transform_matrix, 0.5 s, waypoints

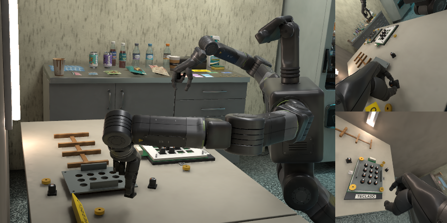R 450 -369 187, 0 0 -100, 100 0 0, 18, tips 15 24 124, 16 70 125, 6 44 74, -10 40 66, -22 39 60. L 490 469 70, 0 0 -100, 0 100 0, 6, tips 15 -32 124, 16 -63 125, 7 -44 64, -9 -41 57, -21 -41 52. Base. Camera 273 1536 568, 12 -96 -25, -99 -14 6
right matrix: -0.004 1.000 -0.001 0.450 1.000 0.004 0.001 -0.369 0.001 -0.001 -1.000 0.187; gripper: 0.018; thumb: 0.015 0.024 0.124; index: 0.016 0.070 0.125; middle: 0.006 0.044 0.074; ring: -0.010 0.040 0.066; little: -0.022 0.039 0.060
left matrix: -1.000 0.000 0.001 0.490 0.000 1.000 0.000 0.469 -0.001 0.000 -1.000 0.070; gripper: 0.006; thumb: 0.015 -0.032 0.124; index: 0.016 -0.063 0.125; middle: 0.007 -0.044 0.064; ring: -0.009 -0.041 0.057; little: -0.021 -0.041 0.052
base: 0.000 0.000 0.000

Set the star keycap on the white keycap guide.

right matrix: -0.004 1.000 0.000 0.450 1.000 0.004 0.002 -0.369 0.002 0.000 -1.000 0.187; index: 0.015 0.070 0.125; ring: -0.010 0.041 0.066; little: -0.021 0.039 0.060
left matrix: -0.884 -0.465 -0.044 0.466 -0.466 0.885 0.013 0.377 0.033 0.032 -0.999 0.085; gripper: 0.000; thumb: 0.016 -0.046 0.120; index: 0.018 -0.050 0.121; middle: 0.007 -0.045 0.063; ring: -0.010 -0.042 0.056
